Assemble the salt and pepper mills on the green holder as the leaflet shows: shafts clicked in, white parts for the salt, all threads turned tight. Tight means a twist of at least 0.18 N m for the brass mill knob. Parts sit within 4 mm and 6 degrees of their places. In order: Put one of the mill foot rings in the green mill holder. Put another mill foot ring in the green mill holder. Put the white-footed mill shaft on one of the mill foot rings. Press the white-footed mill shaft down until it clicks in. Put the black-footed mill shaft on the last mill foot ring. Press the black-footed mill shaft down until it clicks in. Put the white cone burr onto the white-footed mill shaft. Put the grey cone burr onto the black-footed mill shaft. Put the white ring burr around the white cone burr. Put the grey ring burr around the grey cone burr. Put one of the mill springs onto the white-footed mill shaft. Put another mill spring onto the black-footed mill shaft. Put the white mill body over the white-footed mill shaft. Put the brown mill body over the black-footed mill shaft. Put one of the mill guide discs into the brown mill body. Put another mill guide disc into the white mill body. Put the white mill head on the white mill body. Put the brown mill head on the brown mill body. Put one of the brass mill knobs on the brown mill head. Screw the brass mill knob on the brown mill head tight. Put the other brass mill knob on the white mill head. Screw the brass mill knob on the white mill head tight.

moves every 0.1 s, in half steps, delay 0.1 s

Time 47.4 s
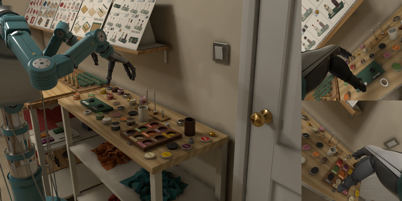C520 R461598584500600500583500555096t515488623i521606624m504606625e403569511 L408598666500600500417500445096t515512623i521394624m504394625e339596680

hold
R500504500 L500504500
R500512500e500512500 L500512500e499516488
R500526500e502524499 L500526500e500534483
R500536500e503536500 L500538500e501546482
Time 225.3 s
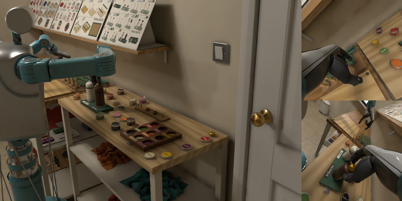C520 R420627669501600500451501587046t515517625i524576626m507581626e446579578 L355624753507600493423500437043t515493625i515414625m506456574e270611732

R492498519m499497499
Rm500495498
hold
hold
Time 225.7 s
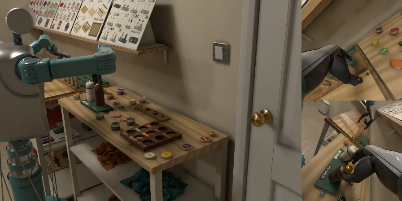C520 R420627672501600499451501587046t515517625i524576625m506579625e446578583 L355624753507600493423500437043t515493625i515414625m506456574e270611732

Rm500499500
R496502498
R484500485
R472500466
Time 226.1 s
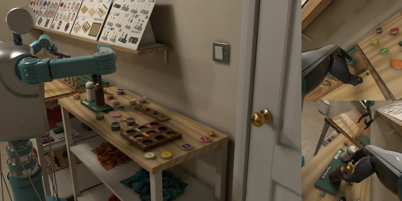C520 R419627672501600500451501587045t515517625i524576625m507577625e446578582 L355624753507600493423500437043t515493625i515414625m506456574e270611732

R479498446
R496500438
R515500461
R524502492
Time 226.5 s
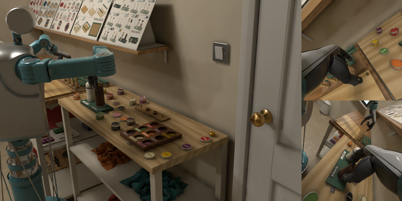C520 R416627661501600500451501587045t515517625i524576625m507577625e447578573 L355624753507600493423500437043t515493625i515414625m506456574e270611732

R513500520
R498500534
R507500542e497494540
R522500546
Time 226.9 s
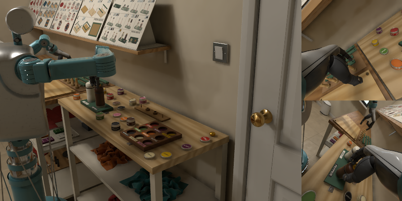C520 R418627665500600499450501587044t515517625i524576625m507575625e447579575 L355623753507600493423500437043t515493625i515414625m506456574e270611732

R517500540m498501500
R501502527m499499500
R494500515m500499500
hold
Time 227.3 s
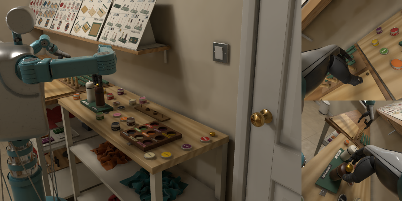C520 R420627672501600499451501587045t515517625i524576625m506578625e446578582 L356624753506600493423500437043t515493625i515414625m506456574e270611732

hold
hold
R500502500t500503500i500497500m500497500
R500504500t500505500i500495500m500495500
Rt500505500i500495500m500495500
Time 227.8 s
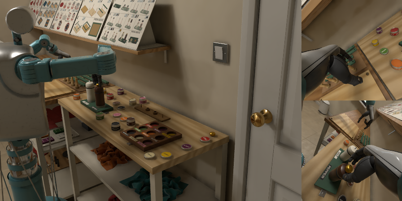C520 R420627672501600500451501587042t515518625i524575625m506575625e446578582 L355624753507600493423500437043t515493625i515414625m506456574e270611732

Rt500505500i500495500m500495500
Rt500505500i500495500m500495500
Rt500505500i500495500m500495500
Rt500505500i500495500m500495500
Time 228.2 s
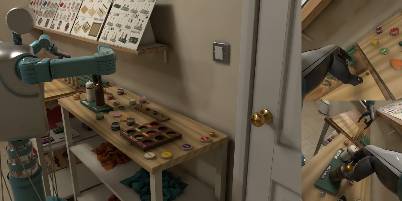C520 R420628672501600500451501587030t515524625i524568625m506569625e446579582 L355624753507600493423500437043t515493625i515414625m506456574e270611732

Rt500505500i500495500m500495500
Rt500505500i500494500m500495500
Rt500501500i500494500m500495500
Ri500494500m500500499
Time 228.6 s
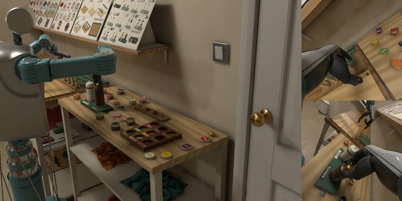C520 R420627672501600500451501587020t515528625i524562626m506564626e446579582 L355624753507600493423500437043t515493625i515414625m506456574e270611732

Rt500507498i499498499m500497499
Rt501517495i498495497m500494497
R502500499500504500500t501521494i498493497m499491497
R500500500500522500500t501519495
R500500500500542500500
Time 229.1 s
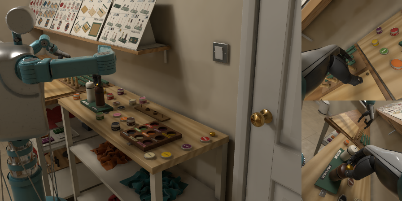C520 R420628672501600500452501588018t515530624i524561625m506563625e446579582 L355624753507600493423500437043t515493625i515414625m506456574e270611732

R501500502500552500500i498492497
R501500502500554500500t502518494i498491497m500491496e498468494
R501500502500554500500
R501500502500554500500t503519494
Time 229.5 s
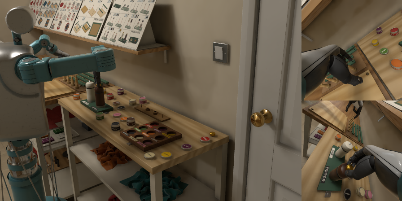C520 R420628672501600499483501599017t515530625i524561625m506563625e446574580 L355624753507600493423500437043t515493625i515414625m506456574e270611732

R503500500500554500500m500491496
R502500499500554500500t503520493
R502500499500554500500i498490497m500490496
R502498499500554500500t502521493
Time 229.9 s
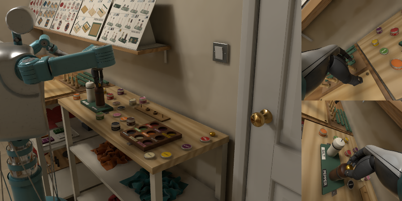C520 R420628672500600499522501598017t515530624i524561625m506563625e445571583 L355624753507600493423500437043t515493625i515414625m506456574e270611732

R500498500500554500500i498489496e491490537
R501500502500556500500
R502500499500554500500t502522492i498488496m500489495
R502498499500554500500t502523492m500488495e485490544
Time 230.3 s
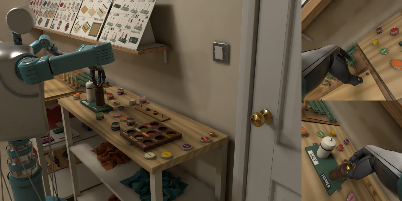C520 R420628672500600499558501582017t515530624i524561625m506563625e443569590 L355624753507600493423500437043t515493625i515414625m506456574e270611732

R502500499500554500500
R502500499500554500500
R502498499500554500500
R502498499500554500500e478496547
